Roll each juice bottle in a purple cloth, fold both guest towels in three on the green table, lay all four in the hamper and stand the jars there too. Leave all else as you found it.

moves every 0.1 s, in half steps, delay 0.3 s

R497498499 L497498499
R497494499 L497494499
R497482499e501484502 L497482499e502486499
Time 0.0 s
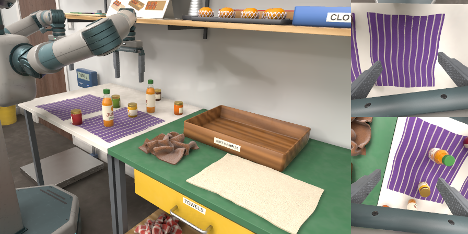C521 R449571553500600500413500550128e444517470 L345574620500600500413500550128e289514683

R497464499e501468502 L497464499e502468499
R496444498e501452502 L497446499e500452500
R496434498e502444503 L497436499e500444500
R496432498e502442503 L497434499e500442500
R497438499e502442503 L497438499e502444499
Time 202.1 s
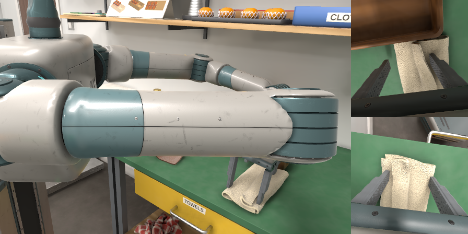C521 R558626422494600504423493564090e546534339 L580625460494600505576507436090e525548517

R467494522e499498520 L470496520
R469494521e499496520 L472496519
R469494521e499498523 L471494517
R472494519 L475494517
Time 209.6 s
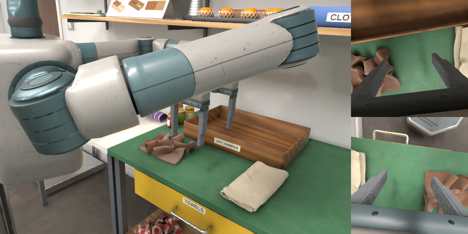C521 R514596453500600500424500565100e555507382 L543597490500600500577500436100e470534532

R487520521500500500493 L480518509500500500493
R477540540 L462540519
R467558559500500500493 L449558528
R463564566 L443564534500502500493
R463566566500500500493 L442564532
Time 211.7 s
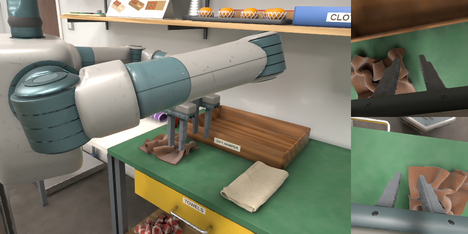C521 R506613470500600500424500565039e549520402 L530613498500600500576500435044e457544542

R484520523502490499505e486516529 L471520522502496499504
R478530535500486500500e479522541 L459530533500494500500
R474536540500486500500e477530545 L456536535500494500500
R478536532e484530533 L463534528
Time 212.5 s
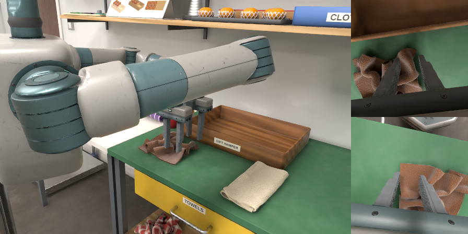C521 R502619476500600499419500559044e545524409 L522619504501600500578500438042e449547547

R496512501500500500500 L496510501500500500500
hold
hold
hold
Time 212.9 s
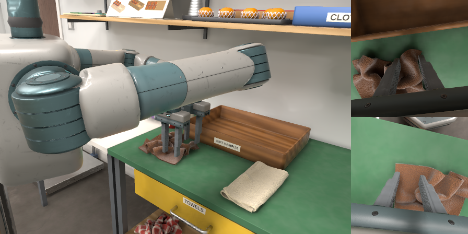C521 R501624477500600500419500558044e544527411 L521623505500600500579500438042e448549547

R501506497 L501506497
R501514497 L498516497
R501520497 L497524495
R499522498 L497526495
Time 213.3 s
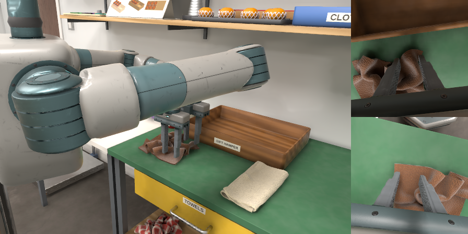C521 R501624477500600500419500558044e544527411 L521624505500600500578500438042e448549547

R498518497 L498520494e507506496
R498514497 L499514496
R499510498 L501508497
R499508498 L499508498
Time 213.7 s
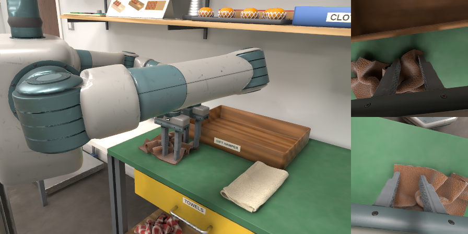C521 R501628477500600500419500558044e544529411 L521628504500600500578500438042e448551547

R499506498
hold
hold
hold
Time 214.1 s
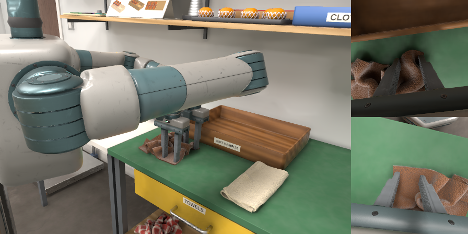C521 R501629477500600500419500558044e544531411 L521629504500600500578500438042e448551546

R499504498500500500493 L499500498500500500493
hold
hold
R499504498500500500497 L499500498500500500497
hold
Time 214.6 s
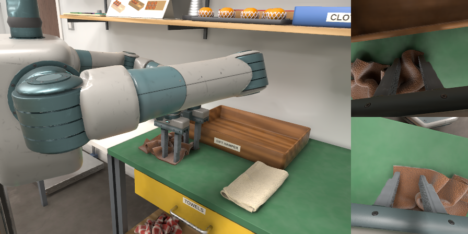C521 R501629477500600500419500558040e544531411 L521630504500600500578500438035e448552546

hold
hold
hold
R499498498 L499498498
L499498498500500500503
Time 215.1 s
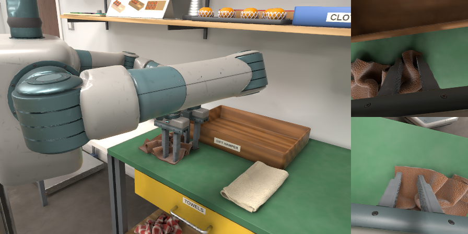C521 R501629477500600500419500558036e544531412 L521630504500600500578500438033e448552546

hold
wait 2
R501500497500500500493 L499498498500500500493
hold
R499500498500500500493 L501500497500500500493
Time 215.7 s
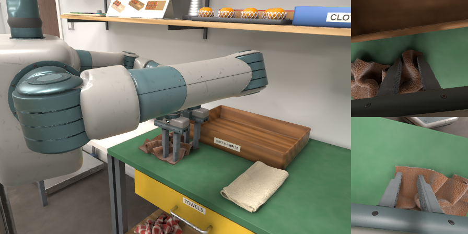C521 R501629477500600500419500558035e544531412 L521629504500600500578500438036e448552547

hold
R499500498500500500493 L501500497500500500493
hold
R499500498500500500494 L499498498500500500494
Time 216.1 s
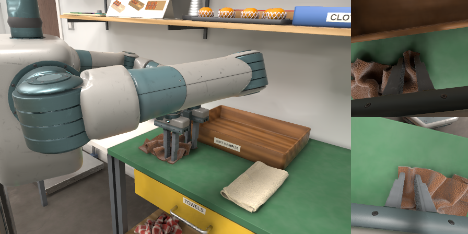C521 R501629477500600500419500558022e544531412 L521629504500600500578500438022e448551547

hold
R499500498502500499497 L499500498502500499497
hold
R501500497500500500497 L499500498500500500497
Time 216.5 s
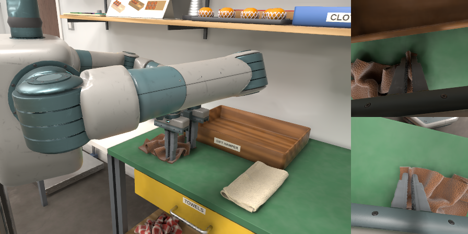C521 R501629477500600499419500558009e544531412 L521629504500600500578500438010e448552547

hold
hold
R501500497500500500504
hold
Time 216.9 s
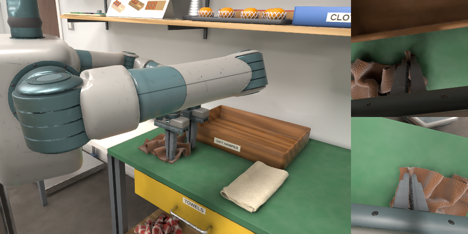C521 R501629477500600500419500558004e544531412 L521629504500600500578500438005e448551547

L499500498503500501504
hold
hold
L499500498500500500500
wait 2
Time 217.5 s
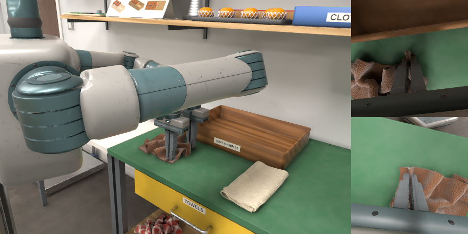C521 R501629477500600500419500558004e544531412 L521629504500600500578500438006e448552547

hold
hold
R500484493502502499500 L501484497
R498470489502506499500 L504470495
R498456487502508499500 L505456494
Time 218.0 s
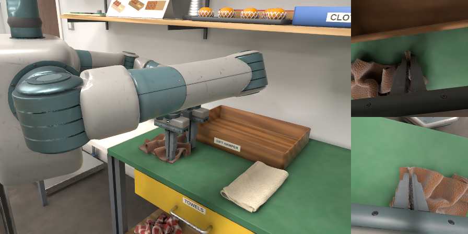C521 R501629477500600500419500558004e544531412 L521629504500600500578500438006e448552547

R496450483500508500500 L507448493
R496444481500506500500 L508442494
R496436476 L513436494
R496432473 L514432493
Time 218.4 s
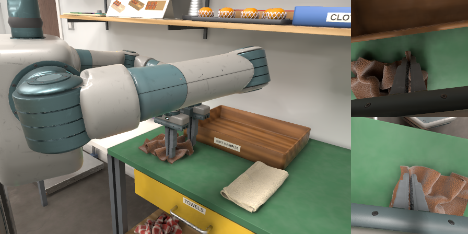C521 R500624476501600500421500561004e545527410 L522624504500600500578500438006e448549547

R496430473e508452476 L514430493501500502500
R497428471e506450474 L513428491
R495430472e505452475 L513428491
R495430472e507456471 L514428493
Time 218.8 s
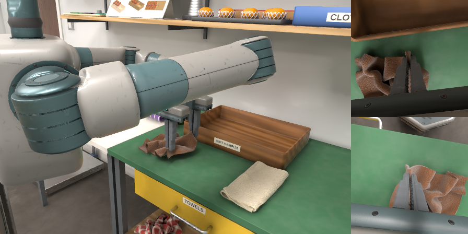C521 R500614472501600501421500562004e546520406 L524614503500600500578500438006e450544546

R496428473e505458472 L514428493
R498428475e504458473 L513426491
R500428478e502458474 L510428490
R500430478 L510428490
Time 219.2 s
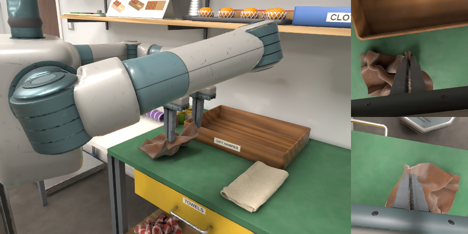C521 R500604469501600501422500562004e547514403 L526604502500600500578500438006e452539545

R501430480 L509430492
R501430480 L509428492
R502428482 L509428492e515460487
R501428480 L509428492e514456485
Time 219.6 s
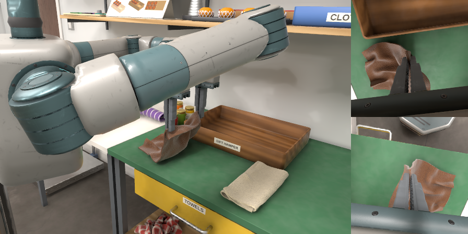C521 R500593466501600501421500562004e547507399 L528593501500600500578500438006e455533544

R500432483 L509432492
R498452487 L507450493
hold
R499488496
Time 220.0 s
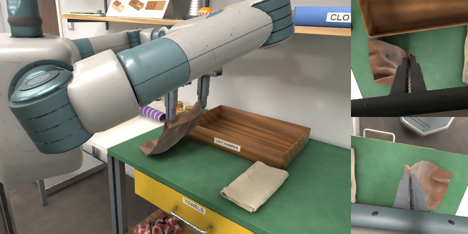C521 R500581463500600501422500562004e547500394 L530581501500600500578500438006e456527542

L499496498
hold
hold
hold
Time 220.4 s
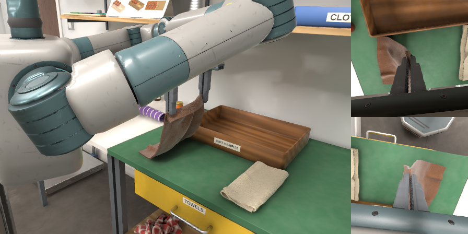C521 R500577462500600500421500562004e547497392 L530577500500600500578500438006e457523541

hold
hold
hold
hold
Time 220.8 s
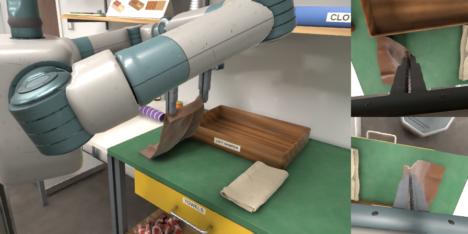C521 R500577462500600500421500562004e547497392 L530577500500600500578500438006e457523541

hold
L498496497
R498490497e502494499 L498490497e503494498
R498478497e502480499 L498476497e503482498
R498460497e502464499 L499458498e503464498
R498444497e502452499 L499442498e503452498
R499432498e501444497 L499432498e503442498
R499434498e501444497 L499434496e505442497
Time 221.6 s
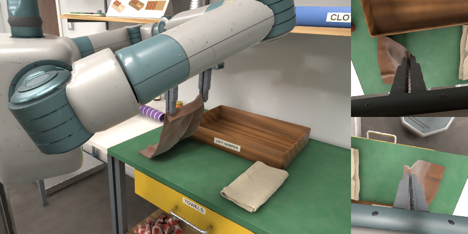C521 R500575462500600500421500562004e547494392 L530575500500600500578500438006e457520541

R501438497e502448499 L499438496e505446497
R501440497e502448499 L498440497e503446498
R499442498e502448499 L500440500e503446498
R498444497e503450501 L504426502e503438498
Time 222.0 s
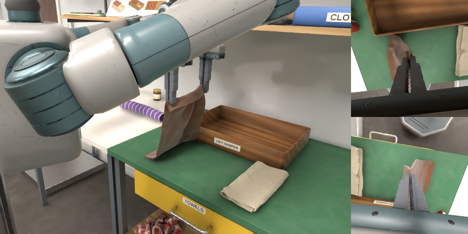C521 R500566462500600500421500562004e546486392 L530566500500600500578500438006e457513541

R497444495e503448501 L509410506e504428495
R497496495e506494505 L497496495500500500500e503494501
Re504520502 L499498498e503508498
L501500502503500498500
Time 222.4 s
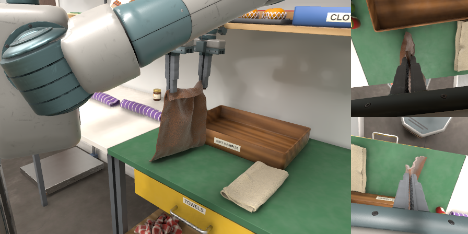C521 R500557462500600500422500562004e546478392 L529563498497600497578501438006e457508541

R500508500
L499496498
hold
hold
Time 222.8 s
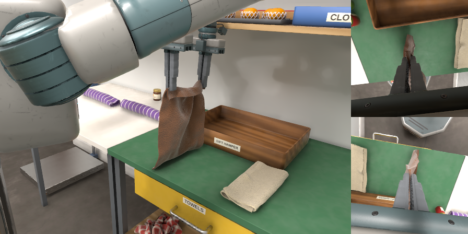C521 R500557462501600500421500562004e547477392 L528563498496600496578501438006e457507541

R502484492 L509476499503500498500
R507470486 L518454498504500495500
R509460482 L526432499505500494500
R510456479 L533412502508500494500
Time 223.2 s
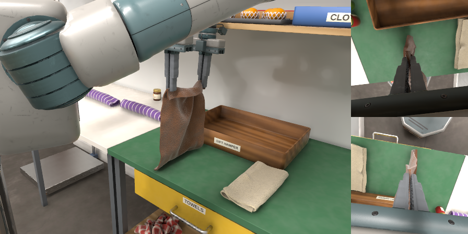C521 R500557462501600500421500562004e547477392 L528563498496600496578501438006e457507541

R509454477 L539390507512502492500
R496506498 L498498497503500501500e503502498
L495500503506502501500
hold
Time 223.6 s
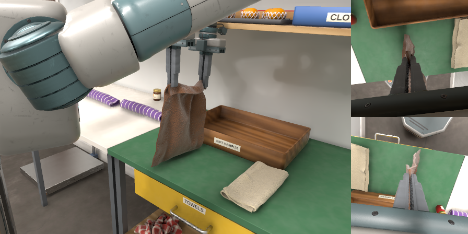C521 R501552460500600500421500562004e547475389 L529562496497600493579498439006e458508541

R496512505
hold
hold
hold
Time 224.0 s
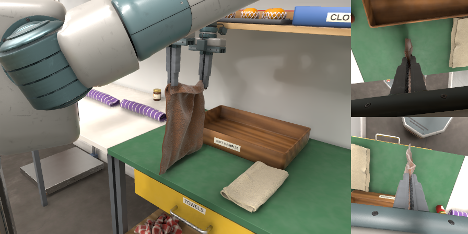C521 R501553460501600500421500562004e547476390 L529562496497600493579498439006e458508541

hold
hold
hold
hold
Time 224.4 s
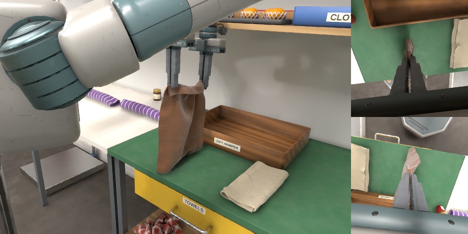C521 R501553460500600500421500562004e547476390 L529562496497600493579498439006e458508541

hold
hold
hold
hold
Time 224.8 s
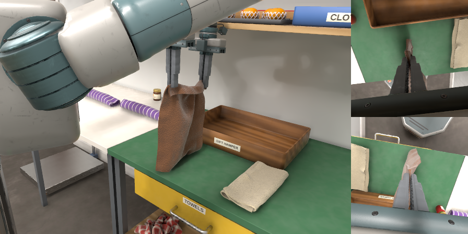C521 R501553460500600500421500562004e547476390 L529562496497600494579499439006e458508541

R492516488 L496504493503502498500
R485536479 L493510490508502497500
R479554473 L491518487511502495500
R477556470 L493518486511502495500
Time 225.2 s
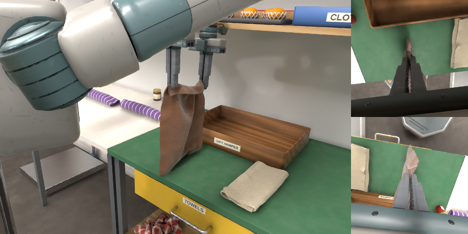C521 R501553460500600500421500562004e547476390 L529562496497600494579499439006e458508541

R476542465 L491510480
R477526460 L489498473
R478512457 L489490469
R478508457 L487486467
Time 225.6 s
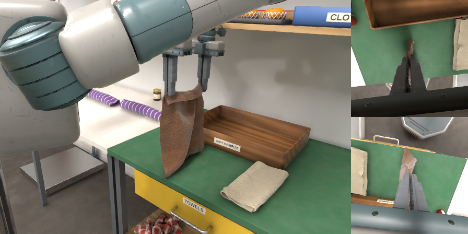C521 R499560457501600500421500562004e548479390 L528565495499600499578500438006e458509541

R483504468
L494492487
hold
hold
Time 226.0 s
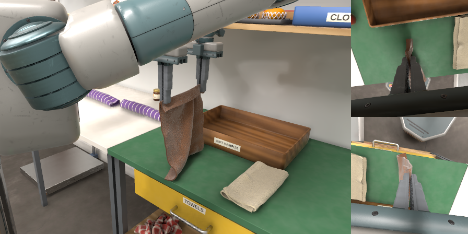C521 R495564451501600501421500562004e549480388 L527565491500600500578500438006e459508540

R498498497
hold
hold
hold
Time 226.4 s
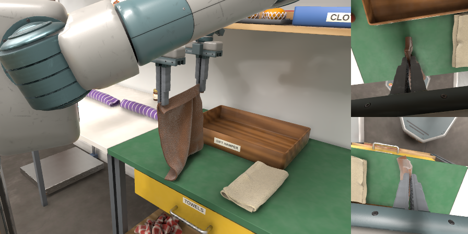C521 R494565449501600500421500562004e550480388 L526564489500600500578500438006e459508540

hold
hold
hold
hold
